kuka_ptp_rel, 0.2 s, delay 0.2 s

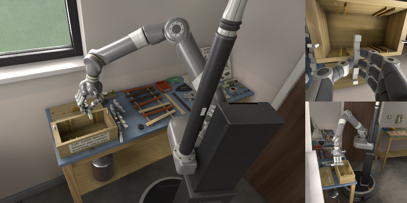R joints -33 43 43 91 -40 55 -44, 314 585 144, -8 21 -97, -33 92 22, 9, tips 0 -17 175, 30 15 178, 0 15 178, -30 15 178. Torso joints 820. Base. Camera -500 416 866, 75 -17 -63, -13 -99 11

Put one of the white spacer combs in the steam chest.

PTP_REL {A1 -5.25, A2 1.39, A3 -0.78, A4 -2.51, A5 -0.89, A6 0.52, A7 3.07}
GRIP(0.0)
